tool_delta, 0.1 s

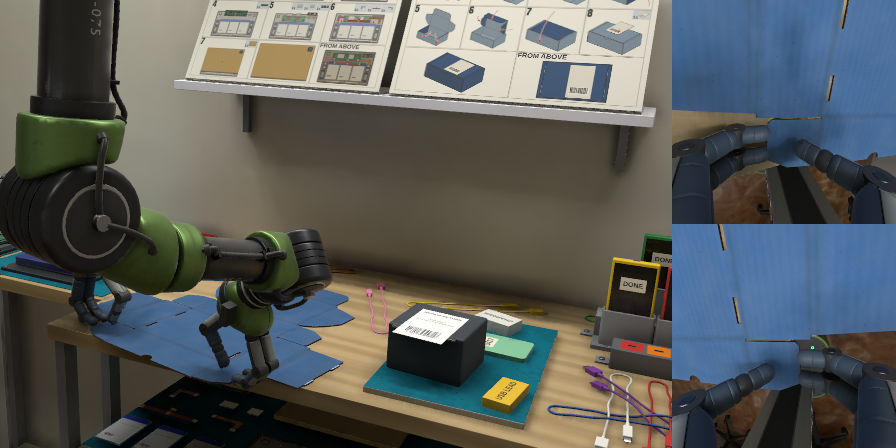R -133 480 992, -19 97 17, 79 26 -55, 22, tips 0 -18 129, 12 21 132, -12 21 132. L -367 480 1159, 23 97 -12, 78 -26 -56, 23, tips 0 18 129, 12 -22 132, -12 -22 132. Base. Camera 1308, 1 24 97, 100 -5 0

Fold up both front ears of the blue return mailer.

R501484483500500500488t500500500i500496499m500496499 L500517484499500500487t500500500i500506498m500505499 B500500500
